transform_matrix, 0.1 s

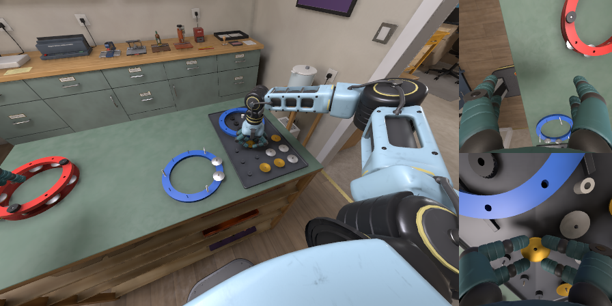R 494 -319 15, 0 0 -100, -57 -82 0, 14, tips 19 -15 108, 19 15 108, -19 15 107, -19 -15 108. L 437 342 199, 0 0 -100, 98 -21 0, 112, tips 19 66 131, 19 -66 131, -19 -66 131, -19 66 131. Base. Head -26 49. Camera 124 -35 496, 59 -29 -76, -44 -90 0
right matrix: 0.820 -0.572 0.000 0.494 -0.572 -0.820 0.000 -0.319 0.000 0.000 -1.000 0.015; gripper: 0.014; thumb: 0.019 -0.015 0.108; index: 0.019 0.015 0.108; middle: -0.019 0.015 0.107; ring: -0.019 -0.015 0.108
left matrix: 0.214 0.977 0.000 0.437 0.977 -0.214 0.001 0.342 0.001 -0.001 -1.000 0.199; gripper: 0.112; thumb: 0.019 0.066 0.131; index: 0.019 -0.066 0.131; middle: -0.019 -0.066 0.131; ring: -0.019 0.066 0.131
base: 0.000 0.000 0.000
head: -0.460 0.856

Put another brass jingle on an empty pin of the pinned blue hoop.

right matrix: 0.862 -0.506 -0.001 0.490 -0.506 -0.862 0.000 -0.307 -0.001 0.000 -1.000 0.042; gripper: 0.000; thumb: 0.019 -0.013 0.107; index: 0.019 0.012 0.106; middle: -0.019 0.012 0.107; ring: -0.019 -0.012 0.106
left matrix: 0.214 0.977 0.000 0.437 0.977 -0.214 0.000 0.342 0.000 0.000 -1.000 0.199
